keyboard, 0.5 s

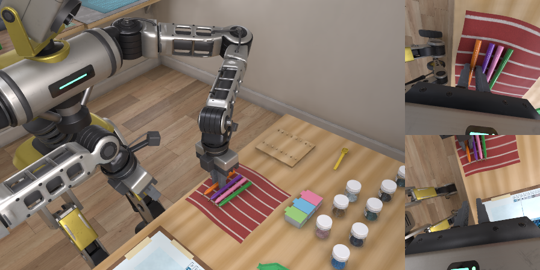R -170 604 556, 28 93 25, 67 0 -74, 18. L -18 714 678, 0 100 1, 68 0 -73, 15. Base. Camera 727, -6 63 78, 100 9 0

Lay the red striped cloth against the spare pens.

L> d8 r1 s8
